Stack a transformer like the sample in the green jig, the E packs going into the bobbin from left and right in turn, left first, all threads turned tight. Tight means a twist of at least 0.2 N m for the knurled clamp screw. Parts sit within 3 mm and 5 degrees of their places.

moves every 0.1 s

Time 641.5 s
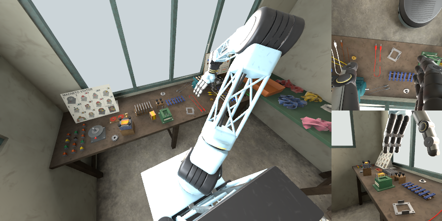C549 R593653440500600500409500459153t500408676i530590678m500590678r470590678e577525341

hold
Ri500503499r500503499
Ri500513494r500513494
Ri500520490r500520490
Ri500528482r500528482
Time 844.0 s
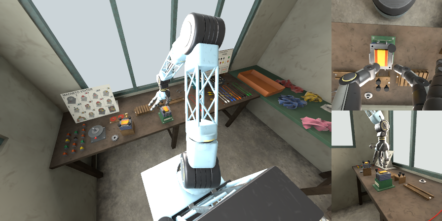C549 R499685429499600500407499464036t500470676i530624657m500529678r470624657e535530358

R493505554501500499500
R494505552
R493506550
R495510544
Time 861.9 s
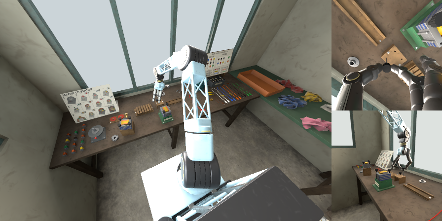C549 R492693471500600501460501408019t500478675i530595676m500520677r470606672e538561384

R504458491499501500500
R504460484499506500500
R503467478499511500500
R502478472500518500500
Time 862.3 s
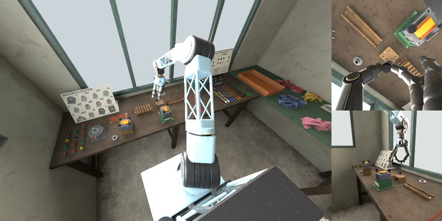C549 R493677465500600500453500412019t500478675i530595676m500520677r470606672e540549376

R502487468500523500500
R502493465499526500500
R501494464499527500500
R501495464499527500500
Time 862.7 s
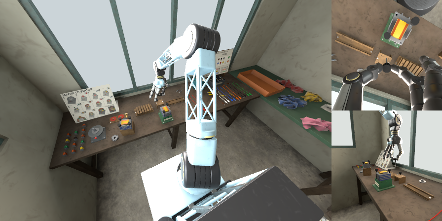C549 R494673453500600501428500431019t500478675i530595676m500520677r470606672e537537365

R502496465499526500500
R503499467499521500500
R504503471499515500500
R505508479499508500500
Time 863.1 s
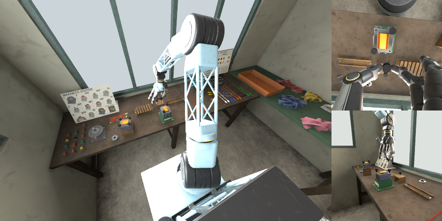C549 R495672437500600500408500461019t500478675i530595676m500520677r470606672e534529357

R504511487
R502510494
R501507497
R500504499
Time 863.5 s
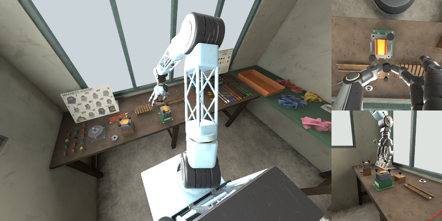C549 R496676433500600500407500464019t500478675i530595676m500520677r470606672e534529356

hold
hold
hold
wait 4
R499501499
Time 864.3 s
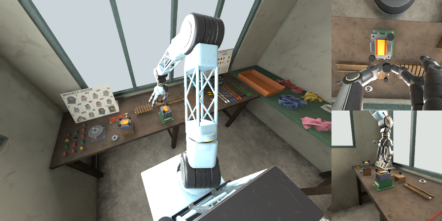C549 R496677433500600500407500463019t500478675i530595676m500520677r470606672e534529357

R497502499
R496502498
R496502498
R497503498
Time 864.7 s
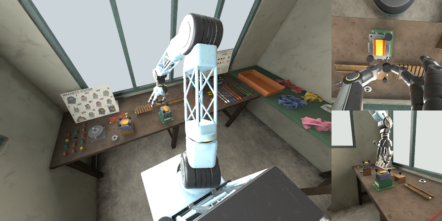C549 R494678432500600499407500463019t500478675i530595676m500520677r470606672e533529357

R498503499
R499503500
R500504500
R500505500
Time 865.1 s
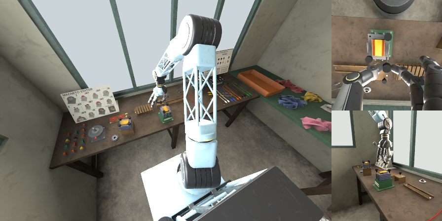C549 R494679432500600499407500463019t500478675i530595676m500520677r470606672e533530358

R500505499
R500505499
R500505500
R500506500
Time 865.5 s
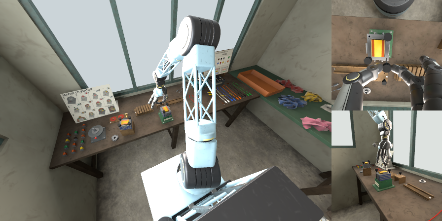C549 R494682432500600499407500463019t500478675i530595676m500520677r470606672e533531359

R500506500
R500506500
R500505500
R500505500
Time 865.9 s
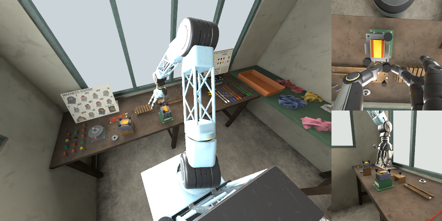C549 R494684432500600499407500463019t500478675i530595676m500520677r470606672e532532360

R500505499
R500506499
R501506500
R501506500
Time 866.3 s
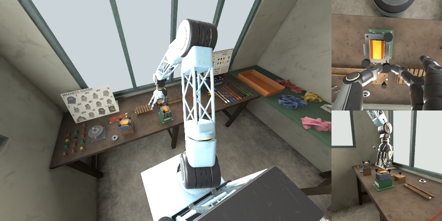C549 R494687432500600499407500463019t500478675i530595676m500520677r470606672e532534362

R500505500
R500505500
R500506500
R500506500
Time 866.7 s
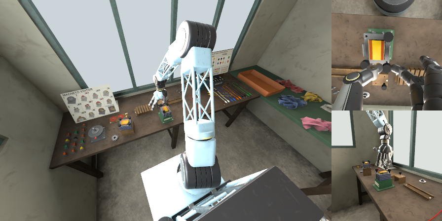C549 R494689432500600499407500463019t500478675i530595676m500520677r470606672e532535363

R500506500
R500505499
R500505499
R500505500
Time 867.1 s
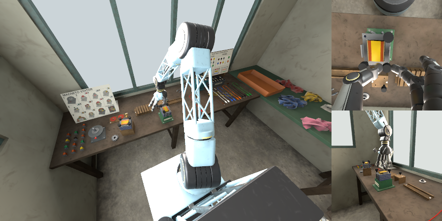C549 R494692432500600499407500463019t500478675i530595676m500520677r470606672e531536364

R500505500
R500500500
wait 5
Rm500486495
Rt500505498m500493498r500501499
Rt500499500m500499500r500501500
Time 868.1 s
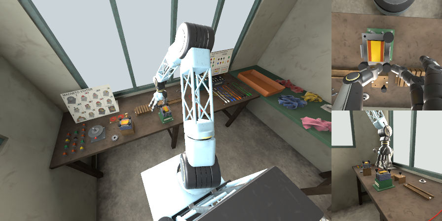C549 R494692432500600500407500463019t500478675i530595676m500520677r470605672e531536364

Rm500501500
Rt500499500r500502499
Rt500499500m500501500
Rt500498500m500501500r500499501
Rt500494500i500504498m500505500r500502499
